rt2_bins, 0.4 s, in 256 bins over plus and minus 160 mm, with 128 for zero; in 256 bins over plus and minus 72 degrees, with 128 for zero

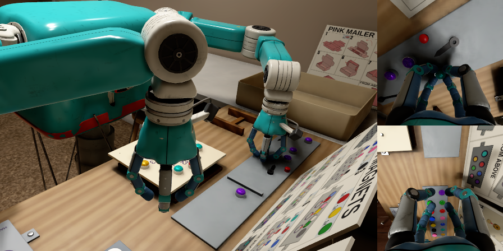R 520 -256 134, -2 -1 -100, 63 -78 0, 31, tips 0 -22 123, 22 0 123, 0 22 123, -22 0 123. L 529 132 17, 0 0 -100, 23 -97 0, 18, tips 0 15 122, 15 0 122, 0 -16 122, -17 0 122. Base. Camera 735 -515 419, -51 73 -46, 80 60 6

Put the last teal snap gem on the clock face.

0 128 128 128 128 128 128 193 128 128 128 128 128 128 128 128 128 128 128 128 118 122 148 128 128 128 249 128 128 128 128 128 128 128 128 128 128 128 128 128 128 128
